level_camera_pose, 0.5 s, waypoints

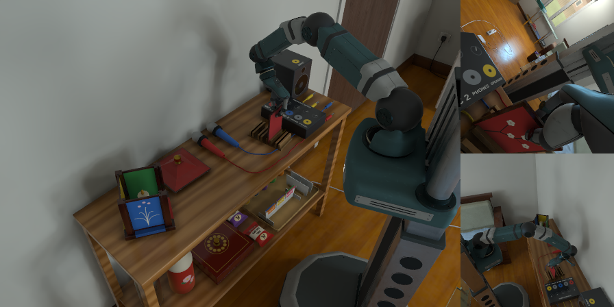R 175 914 1224, -13 96 -25, 77 -6 -64, 0, tips 15 39 124, 24 53 126, 6 55 125. Camera 1052, -1 68 73, 100 1 0
R544728556487596475577494436000t500500500i500500500m500500500

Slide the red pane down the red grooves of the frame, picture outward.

R543707555485596475579497439000t502514495i498492497m500495498
